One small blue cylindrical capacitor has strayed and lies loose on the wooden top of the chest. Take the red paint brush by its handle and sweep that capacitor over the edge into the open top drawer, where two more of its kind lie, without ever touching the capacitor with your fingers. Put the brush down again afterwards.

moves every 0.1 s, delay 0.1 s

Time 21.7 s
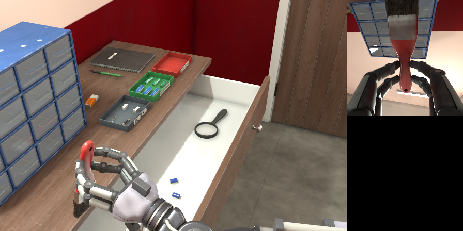C535 R458623387419474553446499416015t518484646i518515646m482520646r482481646e533640350

R500471500e499478501
R500472500e499477501
R500475500e500478500
R500475500e500478500
R500474500e500478500
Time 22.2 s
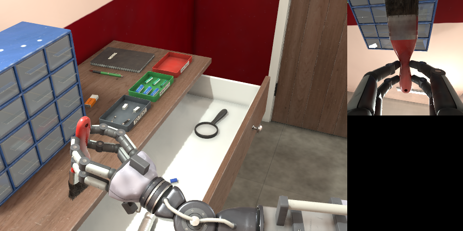C535 R458610387419473553446499416015t518484646i518515646m482520646r482481646e532628351

R500474500e500477500
R500474500e500478500
R500475500e500478500
R500475500e500478500
R500474500e500478500
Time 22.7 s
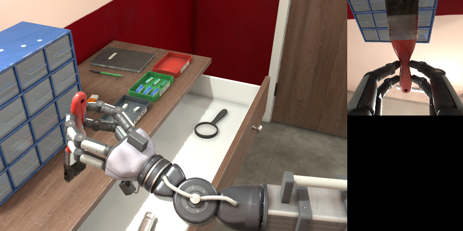C535 R458597387419472552446499416015t518484646i518515646m482520646r482481646e532615351

R500475500e500478500
R500475500e500478500
R500475500e500478500
R500476500e500478500
R500479500e501477500
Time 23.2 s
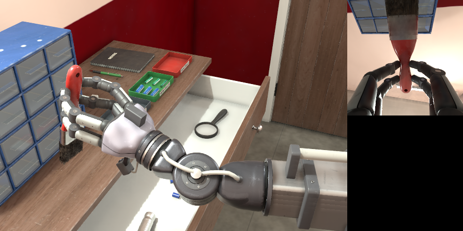C535 R458584387419473552446499416015t518484646i518515646m482520646r482481646e532603351

R500485500e501482499
R500492500e501491500
hold
hold
hold
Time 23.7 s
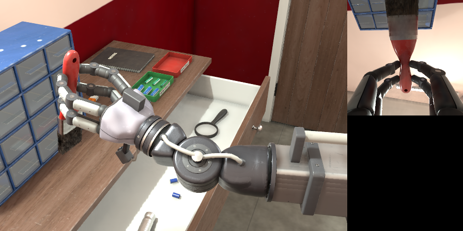C535 R458579387419474553446499416015t518484646i518515646m482520646r482481646e533595351

hold
R499504502497500500500
R498509505493501499500
R497518511488502498500
R495526518482504497500
R494535527476506497500
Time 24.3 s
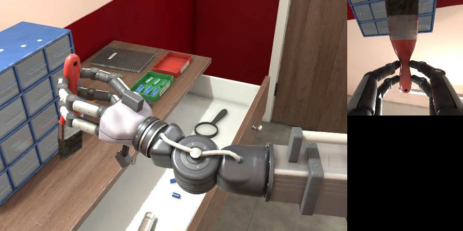C535 R457584389419481556444492417015t518484646i518515646m482520646r482481646e532595351

R494542534472507496500
R496545538471508496500
R498547542470510496500
R499547543470511496500
R499547542470511497500
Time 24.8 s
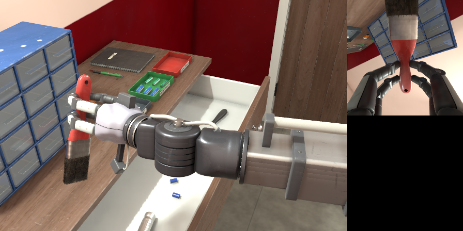C535 R455605408428516567433459438015t518484646i518515646m482520646r482481646e524595361

R499547542469512496500
R499546540470512495500
R499545538470511495500
R499543536470511494500
R498541533471511493500
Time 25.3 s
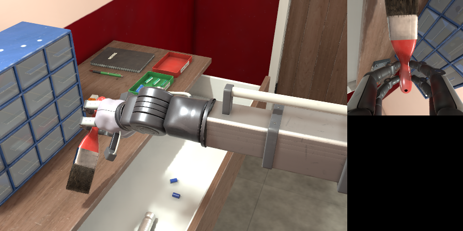C535 R455630430445557561420442481015t518484646i518515646m482520646r482481646e512595384

R497538531471510491500
R496534530471509490500
R495530528472509488500
R494525525474508484500
R494520522476507482500
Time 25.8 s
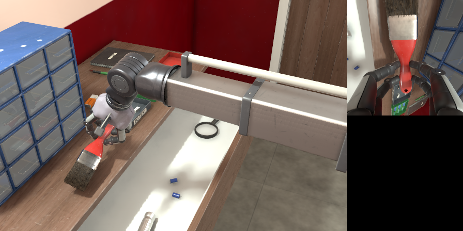C535 R454650446466589530412459524015t518484646i518515646m482520646r482481646e496595415

R495513518481506482500
R497506513486505484500
R498502508491504488500
R499501505495502492500
R500500502498501496500
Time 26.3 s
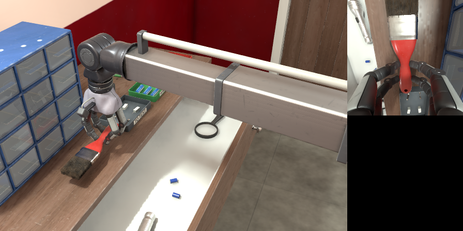C535 R452657453496600502409496541015t518484646i518515646m482520646r482481646e476595439

hold
hold
R500503500
R500509500e499509500
R500516500e499516500
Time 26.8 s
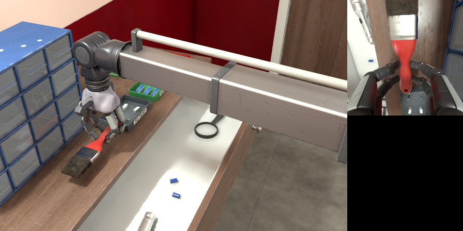C535 R452658454500600500409500542015t518484646i518515646m482520646r482481646e473597440

R499519500e499519500
R499517500e499517501
R500510500e499510501
hold
Ri500471484m500469485r500531485
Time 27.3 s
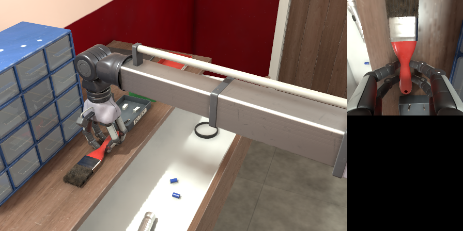C535 R452665454500600500409500542014t518485646i518515646m482519646r482481645e473603440

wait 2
Rt500513495i500482492m500480493r500519493
Rt500502499i500497499m500496499r500504499
Rt500499500i500501500m500501500r500499500
Rt500499500i500501500m500501500r500499500
Rt500498500i500501500m500501500r500499500
Rt500498500i500502500m500502500r500498500
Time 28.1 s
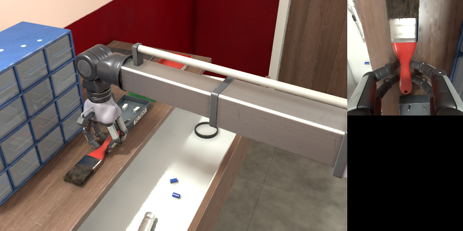C535 R452665454500600500409500542019t518483646i518517646m482521646r482479646e473603440

Rt500491500i500510500m500508500r500492500
Rt500488500i500513500m500511500r500489500
Rt500488500i500513500m500511500r500489500
Ri500510500m500508500r500491500
Rt500500501i500506501m500505501r500494501
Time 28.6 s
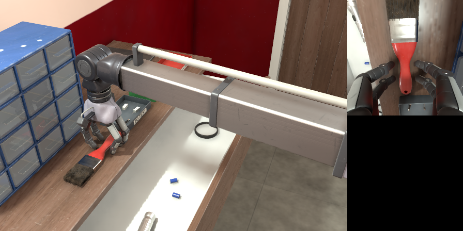C535 R452665454500600500409500542046t518469646i518531646m482533646r482468646e473603440

hold
Rt500500501i500504501m500503501r500496501
Rt500502500i500497500m500496500r500504500
Ri500496500
R499499500i500495500m500495500
R499494500i500499500m500498500r500502500e499493500
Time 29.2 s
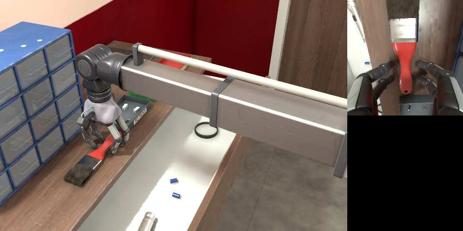C535 R452665454500600500409500542044t518471647i518531646m482531647r482469646e473603440

R500486500t500511497i500487497m500487497r500513497e499486500
R501482500t500517494i500477493m500477493r500523493e499482500
R500485500t500498501i500500501m500500501r500499501e499486501
Ri500509503r500491503
Rt500489503
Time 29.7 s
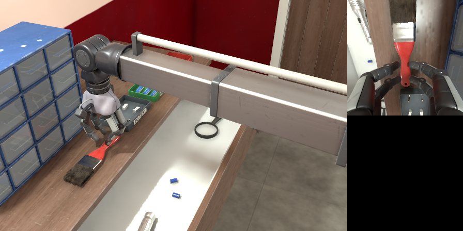C535 R452658454500600500409500542032t518475646i518523646m482523646r482476646e473597440

hold
Rm500502500
hold
Rt500497500i500504500m500504500r500497500
R501500500501500502500
R503500499503500504500r500497500
R507499496505500508500
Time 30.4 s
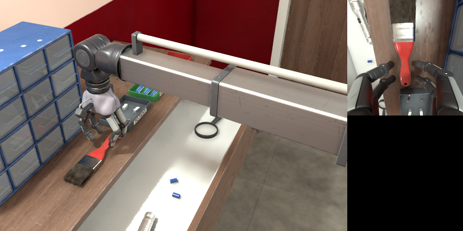C535 R452658454498600501409498542046t518469647i518531647m482531647r482469647e476597439

R511497493508500512500
R518494489510500515500
R524491484511500517500
R530488480511500517500
R533486479510500516500
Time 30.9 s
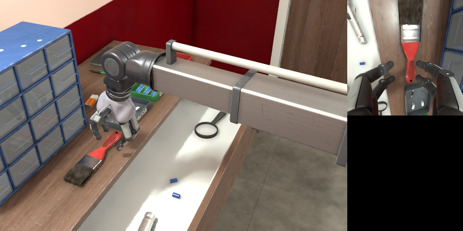C535 R459656449476596515413472540047t518469647i518532647m482532647r482468646e495597427

R533487479508500513500
R529489481506500510500
R521493486504500506500
R513496492502500503500
R505499498
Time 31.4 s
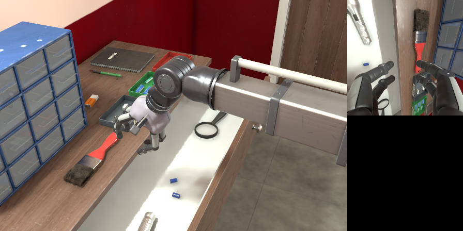C535 R475649439456586528421449534047t518469647i518532647m482532647r482468646e523597409

hold
R500500500
hold
hold
hold
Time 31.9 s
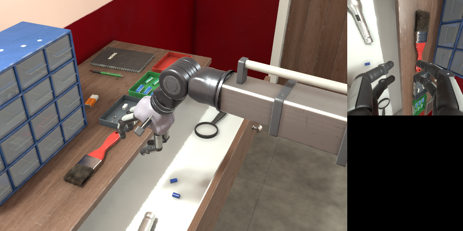C535 R475649439456585528422448534047t518469647i518532647m482532647r482468646e524597409

hold
hold
hold
hold
hold
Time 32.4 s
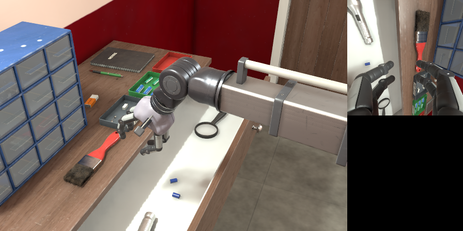C535 R475649439456585528422448534047t518469647i518532647m482532647r482468646e524597409

done
